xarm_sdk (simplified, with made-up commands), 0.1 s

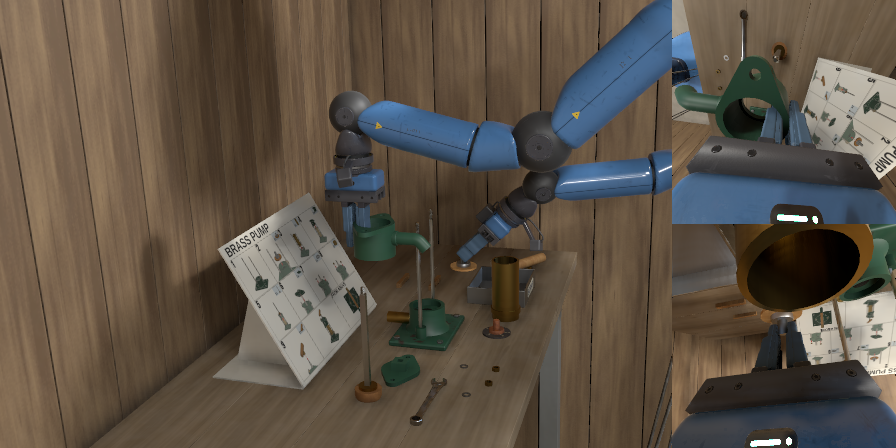R 552 -138 915, 72 -1 -69, 0 100 -1, 12. L 652 255 1061, 0 0 -100, 100 0 0, 11. Base. Camera 141 1584 1497, 37 -89 -27, -93 -37 -6
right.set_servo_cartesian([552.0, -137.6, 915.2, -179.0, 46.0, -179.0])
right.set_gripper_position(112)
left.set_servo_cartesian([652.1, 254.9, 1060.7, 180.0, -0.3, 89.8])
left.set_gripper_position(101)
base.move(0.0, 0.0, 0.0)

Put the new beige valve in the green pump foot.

right.set_servo_cartesian([542.0, -86.6, 913.5, -179.6, 48.5, -179.5])
right.set_gripper_position(0)
left.set_servo_cartesian([651.1, 254.6, 1063.8, 180.6, -0.3, 89.8])
left.set_gripper_position(0)
base.move(0.0, 0.1, 0.0)
